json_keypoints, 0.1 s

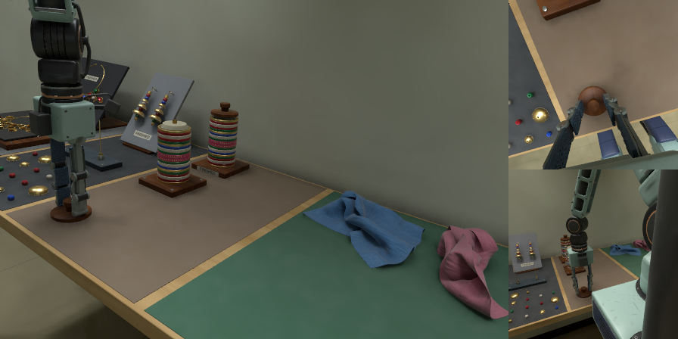R 363 112 32, 0 -1 -100, -4 -100 1, 45. Base. Camera 14 -524 355, 78 53 -34, 59 -80 9
{"arm": {"points": [363.1, 113.5, 151.6, 364.5, 145.1, 31.3, 362.1, 79.7, 31.9]}, "base": [0.0, 0.0, 0.000]}

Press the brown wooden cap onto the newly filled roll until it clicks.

{"arm": {"points": [363.1, 113.7, 151.9, 364.0, 129.7, 31.7, 362.8, 95.3, 32.1]}, "base": [-0.1, 0.0, 0.000]}
